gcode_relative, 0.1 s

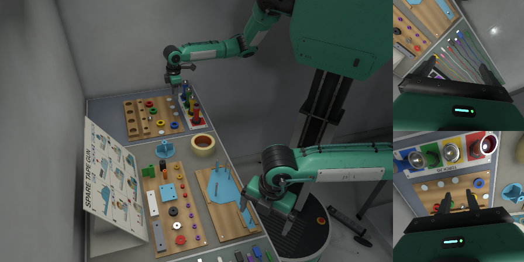R 188 -632 136, 0 1 -100, 64 77 1, 38. L 652 30 253, 0 0 -100, 0 100 0, 110. Base. Camera 1105 118 929, -62 -42 -66, -57 82 1

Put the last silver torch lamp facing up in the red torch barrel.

T1 G91 G1 X14.8 Y-12.1 Z-10.9 A-0.2 B0.0 C0.0 S37.8
